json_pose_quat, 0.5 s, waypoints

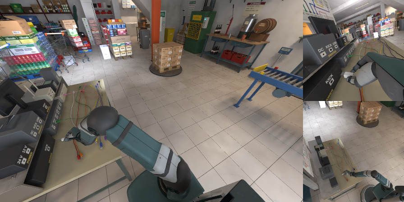R 583 483 120, 14 84 -52, 99 -14 3, 0, tips 16 35 124, 16 59 125, 6 40 69. Base. Head -28 42. Camera 14 134 766, 66 -35 -67, -47 -88 0
{"arm": {"position": [0.583, 0.483, 0.120], "rotation": [0.311, -0.654, -0.575, -0.380], "gripper": 0.000, "thumb": [0.016, 0.035, 0.124], "index": [0.016, 0.059, 0.125], "middle": [0.006, 0.040, 0.069]}, "base": [0.000, 0.000, 0.000], "head": [-0.490, 0.734]}

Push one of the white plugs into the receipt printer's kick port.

{"arm": {"position": [0.671, 0.474, 0.183], "rotation": [0.277, -0.681, -0.572, -0.363], "thumb": [0.017, 0.058, 0.114], "index": [0.020, 0.037, 0.115]}}
